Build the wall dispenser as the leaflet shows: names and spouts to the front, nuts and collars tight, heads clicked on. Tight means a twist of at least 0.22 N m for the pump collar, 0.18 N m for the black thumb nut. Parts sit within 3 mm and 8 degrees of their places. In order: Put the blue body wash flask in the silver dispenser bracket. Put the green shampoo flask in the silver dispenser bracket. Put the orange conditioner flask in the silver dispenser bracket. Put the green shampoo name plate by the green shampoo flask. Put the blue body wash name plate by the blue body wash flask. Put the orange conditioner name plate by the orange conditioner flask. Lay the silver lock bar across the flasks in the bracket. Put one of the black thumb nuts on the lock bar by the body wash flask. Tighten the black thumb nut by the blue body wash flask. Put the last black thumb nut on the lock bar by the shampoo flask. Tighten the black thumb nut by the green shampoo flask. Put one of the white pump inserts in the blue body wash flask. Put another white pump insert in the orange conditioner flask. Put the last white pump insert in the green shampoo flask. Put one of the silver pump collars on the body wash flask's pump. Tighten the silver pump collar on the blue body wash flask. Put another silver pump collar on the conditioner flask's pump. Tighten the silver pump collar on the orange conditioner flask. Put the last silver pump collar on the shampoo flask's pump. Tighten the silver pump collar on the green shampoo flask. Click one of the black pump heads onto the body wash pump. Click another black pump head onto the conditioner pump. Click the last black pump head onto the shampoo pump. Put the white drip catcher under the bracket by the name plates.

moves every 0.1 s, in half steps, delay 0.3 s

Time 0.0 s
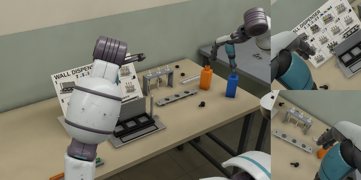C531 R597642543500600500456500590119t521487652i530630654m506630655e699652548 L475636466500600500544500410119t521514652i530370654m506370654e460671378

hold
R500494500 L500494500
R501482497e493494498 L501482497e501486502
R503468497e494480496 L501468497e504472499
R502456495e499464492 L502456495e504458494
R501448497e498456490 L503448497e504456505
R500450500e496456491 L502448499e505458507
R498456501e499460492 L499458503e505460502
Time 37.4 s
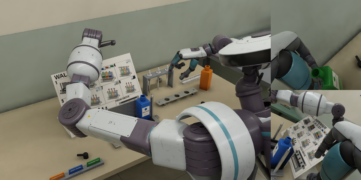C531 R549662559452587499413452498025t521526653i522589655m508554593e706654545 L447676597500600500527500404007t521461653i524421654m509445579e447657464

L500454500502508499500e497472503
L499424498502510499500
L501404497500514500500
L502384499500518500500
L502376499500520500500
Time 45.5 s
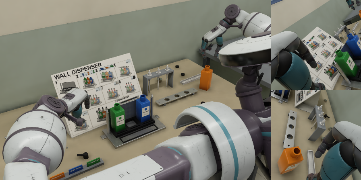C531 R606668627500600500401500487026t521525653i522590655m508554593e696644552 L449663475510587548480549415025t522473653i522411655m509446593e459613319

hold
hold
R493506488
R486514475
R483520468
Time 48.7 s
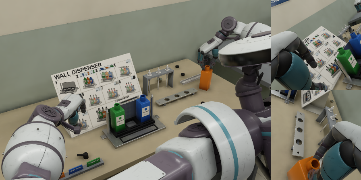C531 R599680614500600500401500486009t521536653i524575655m509554590e702649548 L447664473511587549482550415025t522473653i522411655m509446593e460616317

Rt502505500i501495499m500500496
R500496500m500500496
R500486500t502506499m500500496
R500476500t501506498m500501497
R500470500
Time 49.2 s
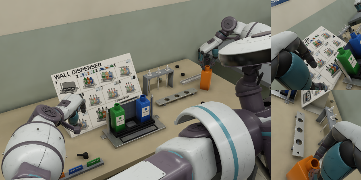C531 R599680614500600500401500486008t521536653i524575655m509554584e702649548 L447664473511587549482550415025t522473653i522411655m509446593e460616317

R500474500t500506498i500493498m500501499
R500484500t501508498i501492497m500501499
Rt501509498i501490497
Rt501511498i502489497m500500499
Rt501512497i502488497
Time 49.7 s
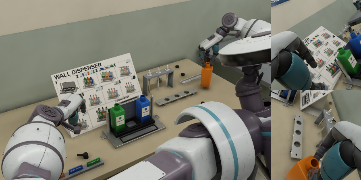C531 R599674614500600500401500486009t521536653i524575655m509555580e701647548 L447664473511587549482550415025t522473653i522411655m509446593e460616317

R499496498500502500500t501514497i502487496m500500499
R497482493500510500500
R491468482500518500500t502513497
R477466457500528500500
R465472430500536500500e538480477
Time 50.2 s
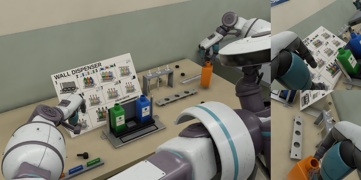C531 R598673614500600500401500487008t521537653i524574655m509556579e702647548 L447664473511587549482550415025t522473653i522411655m509446593e460616317

R455484410502542499500e541482474
R448492398502544499500e531486480
R444498393501544502500e520488486
R444498393501544502500
R447496394501544502500
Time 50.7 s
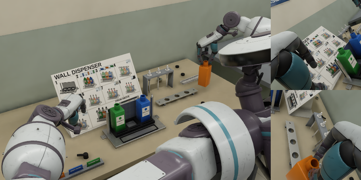C531 R590667597501600500402501518008t521537653i524574655m509556579e710642543 L447664473511587549482550415025t522473653i522411655m509446593e460616317

R444498393501544502500 L500500500
R444498393499542503500
R442498394499542503500e434488540
R444498393500544500500e417484551
R442496394500544500500e390484559
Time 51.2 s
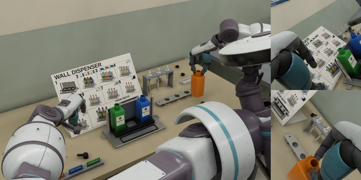C531 R575667568500600500417500556008t521537653i524574655m509556579e706641546 L447664473511587549482550415025t522473653i522411655m509446593e460616317

R437498398500542500500e365482562
R433498403499542498500e341472560
R422498412499542498500e322432549
R410498421499542498500e315388530
R400498433499542498500e316356506 Le500502500
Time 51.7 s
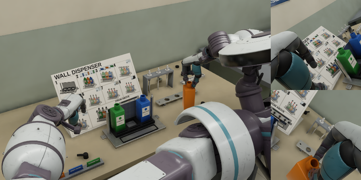C531 R560667540499600500445499584008t521537653i524574655m509556579e675636560 L447664473511587549482550415025t522473653i522411655m509446593e460616317

R395498444499542498500e323344480
R393498451499542498500e330352458
R393498455499540498500e334376439
R392498458500540500500e343414436
R390500458500542500500e349450435
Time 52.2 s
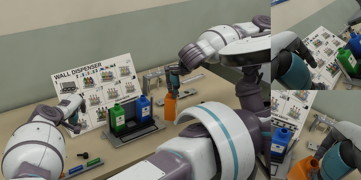C531 R535667521500600500483500598008t521537653i524574655m509556579e627601559 L447664473511587549482550415025t522473653i522411655m509446593e460616317

R397504477500536500500t503513496e374460434
R410510504500526500500e413478452
R430510531501516502500e451502478
R452514548e478518498
R469512553e494520507
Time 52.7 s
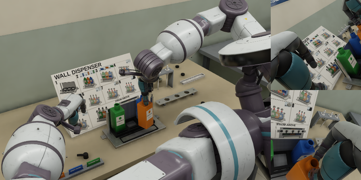C531 R506667513501600500519500598008t521537653i524574655m509556579e591586542 L447664473511587549482550415025t522473653i522411655m509446593e460616317

R478510543e500512506
R487506527
hold
hold
hold
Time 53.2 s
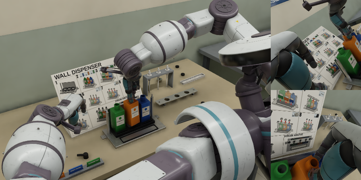C531 R495670524501600500524500597008t522537653i524574655m509556579e587589542 L447664474511587549482550415025t522473653i522411655m509446593e460616317

hold
R501502502501504502500
R501506504503510503500
R504510505503512503500
R504510505503512503500
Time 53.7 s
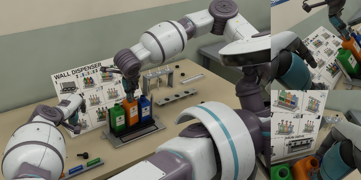C531 R495670525500600500524500597008t522537653i524574655m509556579e588589543 L447664473511587549482550415025t522473653i522411655m509446593e460616317

R504510505504514505500
R503510503503512503500
R503510501503506501500
R500510500503504501500
R500510500
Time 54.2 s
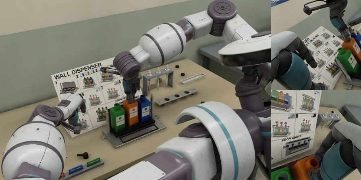C531 R496673526496600503535498593008t522537653i524574655m509556579e586591543 L447664473511587549482550415025t522473653i522411655m509446593e460616317

R501510502500502500500
R503510501
R500510500
R500510500
R500508500
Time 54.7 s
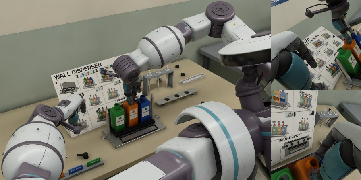C531 R496676527496600505538497592007t522537653i524574655m509556579e585593543 L447664473511587549482550415025t522473653i522411655m509446593e460616317

hold
hold
Ri502488496 L499500503500502500500
R500502500500502500500t501506499i501494499 L492500512500506500500e483518517
R500502500500504500500t500499500i500500501e497496497 L484500525498512501500e466536530
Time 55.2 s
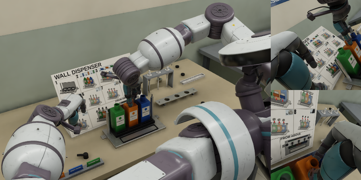C531 R496678527496600505538497592007t522537653i524574655m509556579e585594543 L447664473511587549482550415025t522473653i522411655m509446593e460616317

R498502501500506500500i500501500 L475500542498520501500
R498502501500506500500t500499500 L467500553498524501500
R498502501500504500500t500499500i500501499 L466500556498526501500
R500496500t500499500i500502500 L471498552498524501500
R502480499500496500500t500494500i499506500m500500502 L477498541501520502500
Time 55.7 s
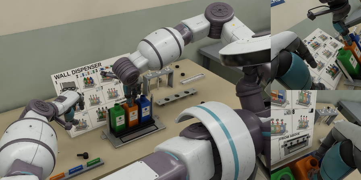C531 R496678526496600505542497591010t522535653i524576655m509556578e584593542 L442664481517587546470549418025t522473653i522411655m509446593e450624328

R498462494500490500500t500491500i499511500m500499506 L485498527501514502500
R487452471500484500500t500491500i499511499m500499505 L492498514500506500500
R474454442502480499500t500495500i499507500m500499508
R459462415504476499500t500499500i499503500m500500507e457506476
R448470398504472500500t500501500m500500507e444514470
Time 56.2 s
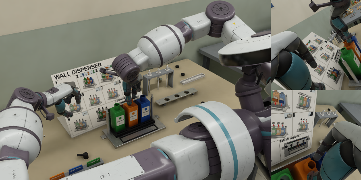C531 R495671524496600504536497593023t522527653i523586655m509555583e585590541 L437664491524587543457549424025t522473653i522411655m509446593e440630342

R444480393503472501500m500499504e439500457
R444488393502470499500m500500503e434490446
R446504392504468499500e434498446
R449522393504468500500e434508446
R452546401503468501500
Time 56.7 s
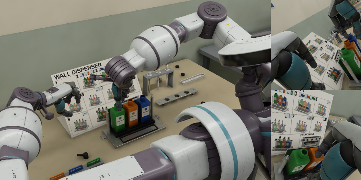C531 R481664498495600507511494599025t522526653i522589655m509554592e570589531 L437664491524587543457549424025t522473653i522411655m509446593e440630342

R453566411503468501500e436564467 L500500500
R459578419503470501500e438580472
R463584426503472501500e445596480
R468580439503476501500e455608487
R476574454503480501500e468620495
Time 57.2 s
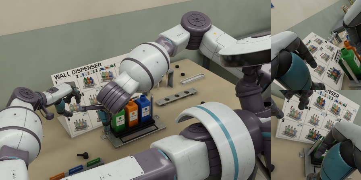C531 R468677473495599509482490598025t522526653i522589655m509554593e553600519 L437664491524587543458549424025t522473653i522411655m509446593e440631342

R484558474501488502500e482606503
R492544490
R497526499
R500508500
R500500500500498500500
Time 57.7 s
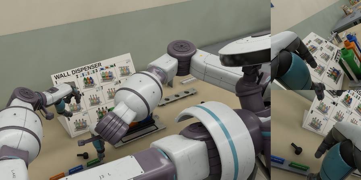C531 R462695462494599511468488594025t522526653i522589655m509554593e545625517 L437664491524587543458549424025t522473653i522411655m509446593e440630342

hold
hold
R489514506t500501500i500498500e499534503
R480528510t500504500i501495500e500560504
R477538513498502501500t500508500e498570501
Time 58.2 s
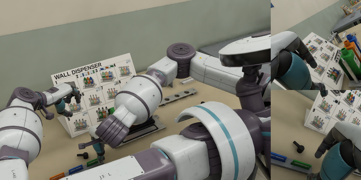C531 R462696462494599511467488594025t522526653i522589655m509554593e545626517 L437664491524587543458549424025t522473653i522411655m509446593e440630342

R478538510t500509500i501495500e499568498
R484534508t499503500i500495500e502568499
R489526504t499502500e504562499
R495516504t500499500i500499500e501538497
Rt501506499i501494499m500500498
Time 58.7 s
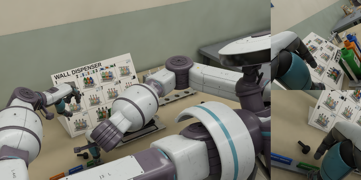C531 R457705465494599510467489594013t522535653i523583655m509554593e545643517 L437664491524587543458549424025t522473653i522411655m509446593e440630342

R502502499t500501500i500498500m499500500
Rt500502500i500497500
Rt500507498i501492498m500500498
Rt500498500i500501500m500500501
Rt500501500i500498500m501500500
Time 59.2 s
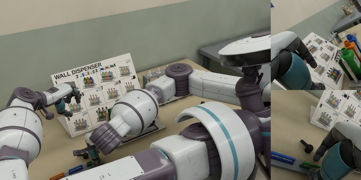C531 R457707465493599510467488594008t522537653i523578655m508554592e545648517 L437664491524587543458549424025t522473653i522411655m509446593e440630342

Rt500498502i500502502m500500502
Rt500502501i500498501
Rt500503500i501496500
Rt500505500i501494500
Rt500505500i501494500
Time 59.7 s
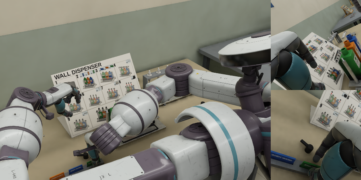C531 R457707465493599510467488594005t522539653i524575655m508554593e545648517 L437664491524587543458549424025t522473653i522411655m509446593e440631342

Ri500495500
Rt499504500i500494500
Rt499504500
Rt500504500
Rt501504499i501494498m500500499
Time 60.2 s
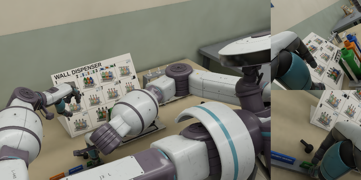C531 R456707465493599510467488594000t522545653i525568655m508554593e545648517 L437664491524587543458549424025t522473653i522411655m509446593e440631342

Rt501509497i502489496m500500496
Rt502513495i503485494
Rm500500496
Rt501514495i502486495m500500496
R500494500m500500496
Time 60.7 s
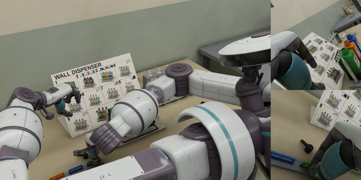C531 R456707465493599510467488594000t521546653i525565655m508554590e545648517 L437664491524587543458549424025t522473653i522411655m509446593e440631342

R500482500m500500496
R500474500
R500476500t502514496m500500496
R500482500
Rm500500496
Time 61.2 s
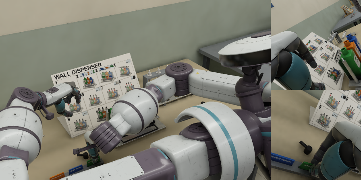C531 R456704465493599510467488594000t521547653i525565655m508554584e545646517 L437664491524587543458549424025t522473653i522411655m509446593e440631342

hold
Rt503514495m500501498
hold
R507498508502500499500
R519494521505500502500
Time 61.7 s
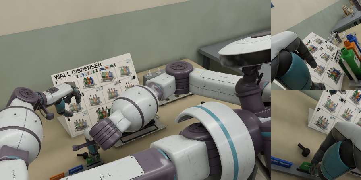C531 R456701465493599510467488594000t521547653i525565655m508555579e545646517 L437664491524587543458549424025t522473653i522411655m509446593e440631342

R536490538508502505500e529484538
R553488555511500507500e540476549
R567484569514500508500e556474564
R575482579516500509500e564476566
R581482585519502510500e571472567
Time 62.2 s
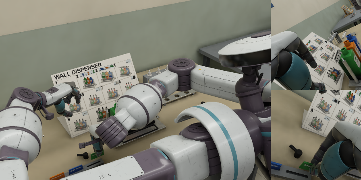C531 R464700473490598516468482593000t521547653i525565655m508555579e551642524 L437664491524587543458549424025t522473653i522411655m509446593e440630342

R582482586519502510500e579492568
R570490583516502509500
R551504577513502506500e568508549
R527514565510500503500e551506534
R506522545
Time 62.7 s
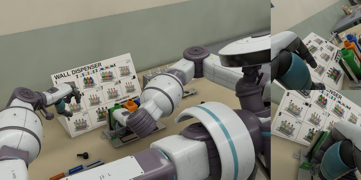C531 R484695495480593530471465589000t521547653i525565655m508555579e570639543 L437664491524587543458549424025t522473653i522411655m509446593e440630342

R495518526
R495510508502502499500
hold
hold
hold
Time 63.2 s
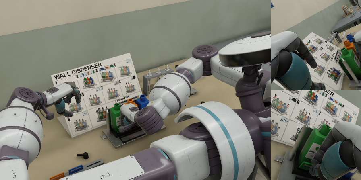C531 R487698506479592535472461587000t521547653i525565655m508555579e578640547 L437664491524587543458549424025t522473653i522411655m509446593e440630342

R499504503501500502500
R496510506
R497512508501500502500
R497510508
R498506505
hold
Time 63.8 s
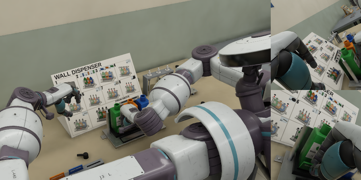C531 R486700507479591535472460587000t521547653i525565655m508555579e578641547 L437664491524587543458549424025t522473653i522411655m509446593e440630342

hold
hold
R502502499498502501500
R503506501496502501500
R501506502
R498504501
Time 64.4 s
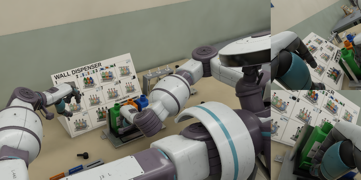C531 R486701508478591535473460587000t521547653i525565655m508555579e578642548 L437664491524587543458549424025t522473653i522411655m509446593e440630342

R498506501
R499506503497500499500
R499504503495500498500
R499504503e503496503
R500504500497500499500
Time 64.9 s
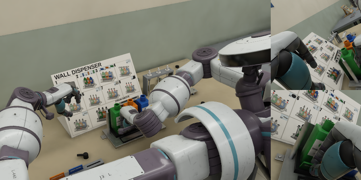C531 R486703508478592534473461588000t521547653i525565655m508555579e579644548 L437664491524587543458549424025t522473653i522411655m509446593e440630342

hold
R500500500
hold
hold
hold
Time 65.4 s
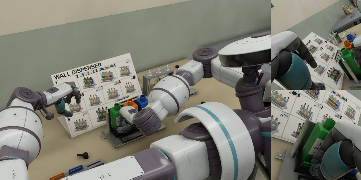C531 R486703508479593532473464589000t521547653i525565655m508555579e579643548 L437664491524587543458549424025t522473653i522411655m509446593e440631342

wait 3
Rt502508498i501492498
R501500497t500501500i500499500
Rt500499500i500501500
R501500497
R501502497503500501500t500499499i500500499
R503502497503500503500t500499500i499504501
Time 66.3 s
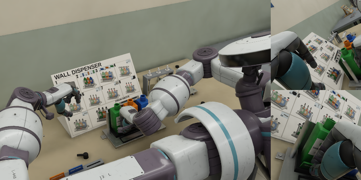C531 R486703508479593532473464589000t521546653i525567656m508555579e579643548 L437664491524587543458549424025t522473653i522411655m509446593e440631342

R502500495508500505500t501495500i499509500
R502498495514500508500t500493500i498516499m500499506
R501492497516500509500t500495500i498515498m500498509
R500490500514500510500t500499500i499506498m500499509e491508493
R499494503508500505500m500501505e497512497
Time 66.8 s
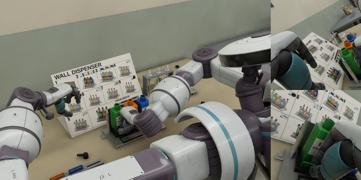C531 R486703507476590536474459587000t521542653i524571656m508555579e578643547 L437664491524587543458549424025t522473653i522411655m509446593e440631342

R499500503i500501501m500501504
hold
Ri500501502m500500503
Rm500500502
hold
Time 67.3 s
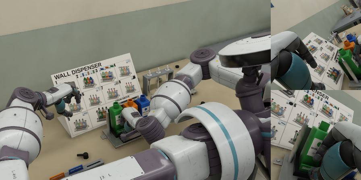C531 R486701507472586543476450583005t521540653i524577653m508554590e577644546 L437664491524587543458549424025t522473653i522411655m509446593e440631342

R500498500i499501501m500500501
R503486497e495474498
R508468486e487438494
R519452471502498499500i500499500e477402485
R533436468501496497500e489390487
R547416484498494494500i500499499e526404507
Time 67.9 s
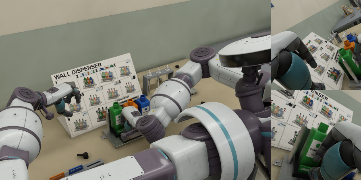C531 R487697506472586543476450583006t521540653i523578656m509554593e575638546 L437664491524587543458549424025t522473653i522411655m509446593e440631342

R557400504497490493500e561414526
R561394515497488493500e580420530
R562392517499488492500e592426534
R562390517500488494500e599430529
R562392517500486494500e607432523
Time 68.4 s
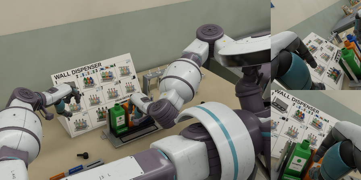C531 R499675503472587541469452582005t521540653i524576655m509554593e584613549 L437664491524587543458549424025t522473653i522411655m509446593e440631342

R560390518497486493500e614434519
R560390518497488493500e615442514
R562392517498488494500e617452509
R562394517500488494500e620456506
R562392517500486494500e621460497
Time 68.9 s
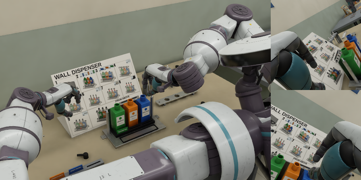C531 R516645507472589536456455578005t521540653i524576655m509554593e613595555 L437664491524587543458549424025t522473653i522411655m509446593e440630342

R560390518498486494500e619468491
R562392517498488494500e614478491
R562392517498488494500e599498495
R560392516498486494500
R560396522498486494500
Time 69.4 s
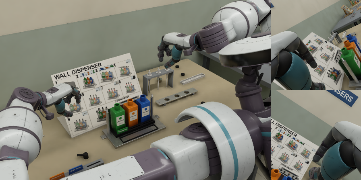C531 R533616511472591532445458572005t521540653i524576655m509554593e645585554 L437664491524587543458549424025t522473653i522411655m509446593e440631342

R562402534498486494500
R563416553498486494500
R558442580496484495500e594546494
R548472604497484497500e589564498
R530506617499484496500e572574503
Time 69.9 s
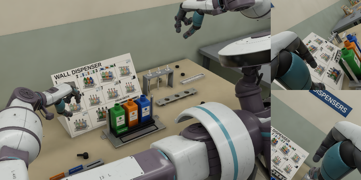C531 R549589518473592527433462564005t521540653i524576655m509554593e669588552 L437663490524587543458549424025t522473653i522411655m509446593e440631342

R507536615499484496500e546578508
R482562603499486496500e524572512
R461576590499486496500e504564516
R449584579499486498500e492562518
R444588573499486498500e482560520
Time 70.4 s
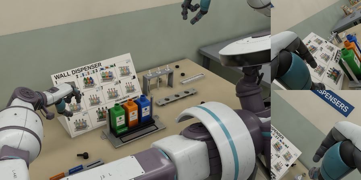C531 R555592546472594520423466554005t521540653i524576655m509554593e685607553 L437663491523587543458549424025t522473653i522411655m509446593e440631342

R443588571499486498500e477558519
R443590571497486499500e472554517
R443590571499486498500e476552516
R443588569500486500500
R443588569500486500500
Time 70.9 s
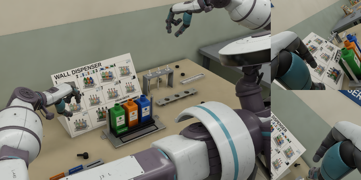C531 R541615567473595515415469544005t521540653i524576655m509554593e680622558 L437664491524587543458549424025t522473653i522411655m509446593e440630342

R446586566498486501500
R450578560498488501500
R459564550500490500500e467530508
R469546535500494500500
R480528520500496500500
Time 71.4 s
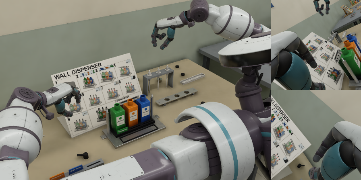C531 R526638585473596510410471533005t521540653i524576655m509554593e670636562 L437664491523587543458549424025t522473653i522411655m509446593e440631342

R490514508
hold
hold
hold
B496499500
